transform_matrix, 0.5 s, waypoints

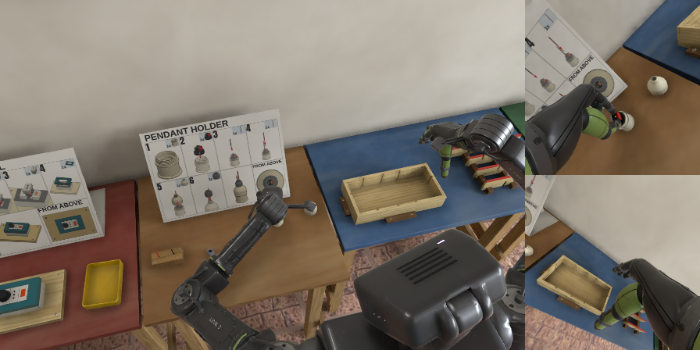R 473 -298 289, 0 0 -100, 100 0 0, 96, tips 15 -12 123, 21 106 124, 4 106 125, -13 107 122, -28 104 102. L 552 110 55, 3 -1 -100, -98 18 -3, 3, tips 15 -33 124, 16 -57 126, 7 -45 63, -10 -43 56, -22 -42 51. Base. Camera -99 252 1137, 59 -10 -80, -22 -97 -4
right matrix: 0.000 1.000 -0.002 0.473 1.000 0.000 0.001 -0.298 0.001 -0.002 -1.000 0.289; gripper: 0.096; thumb: 0.015 -0.012 0.123; index: 0.021 0.106 0.124; middle: 0.004 0.106 0.125; ring: -0.013 0.107 0.122; little: -0.028 0.104 0.102
left matrix: -0.182 -0.983 0.032 0.552 -0.983 0.181 -0.006 0.110 0.000 -0.032 -0.999 0.055; gripper: 0.003; thumb: 0.015 -0.033 0.124; index: 0.016 -0.057 0.126; middle: 0.007 -0.045 0.063; ring: -0.010 -0.043 0.056; little: -0.022 -0.042 0.051
base: 0.000 0.000 0.000

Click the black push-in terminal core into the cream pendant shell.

right matrix: 0.000 1.000 0.002 0.473 1.000 0.000 0.000 -0.298 0.000 0.002 -1.000 0.289
left matrix: -0.181 -0.983 0.022 0.552 -0.983 0.181 -0.006 0.110 0.002 -0.023 -1.000 0.048; gripper: 0.000; thumb: 0.017 -0.051 0.118; index: 0.019 -0.039 0.119; middle: 0.006 -0.045 0.062; ring: -0.011 -0.043 0.055; little: -0.022 -0.041 0.051
